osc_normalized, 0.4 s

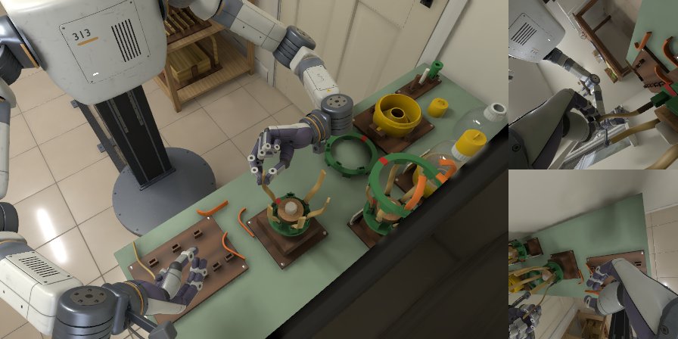R 612 -98 188, -46 85 -27, 39 -8 -92, 17, tips 15 31 124, 24 63 125, 6 63 126, -10 40 66, -22 39 60. L 559 100 208, 56 -83 -3, 83 56 0, 0, tips 15 -41 123, 24 -52 125, 6 -53 124, -10 -43 56, -22 -42 51. Base. Camera 836 -132 812, -43 32 -85, 60 80 0

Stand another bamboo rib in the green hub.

[0.000, 0.000, 0.000, 0.000, 0.000, 0.000, 0.65, 0.000, 0.000, 0.000, 0.000, 0.000, 0.000, 0.000, 0.000, 0.000, 0.000, 0.000, 0.000, 0.000, 0.000, 0.000, -0.002, 0.000, -0.043, 0.008, -0.002, -0.002, 1.00, 0.000, 0.000, 0.000, 0.001, 0.004, -0.009, 0.000, 0.000, 0.000, 0.000, 0.000, 0.000, 0.000, 0.000, 0.000, 0.000, 0.000, 0.000]
